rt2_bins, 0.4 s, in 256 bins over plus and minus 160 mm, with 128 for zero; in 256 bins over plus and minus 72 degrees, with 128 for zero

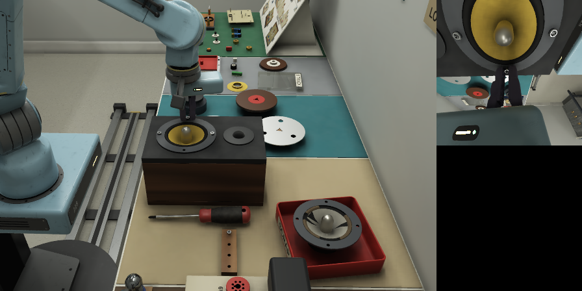R 469 -29 144, 0 1 -100, -98 -21 0, 8. Base. Camera 570 -805 641, -3 80 -60, 100 4 -1

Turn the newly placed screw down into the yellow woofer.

0 128 130 128 128 128 49 237 128 128 128
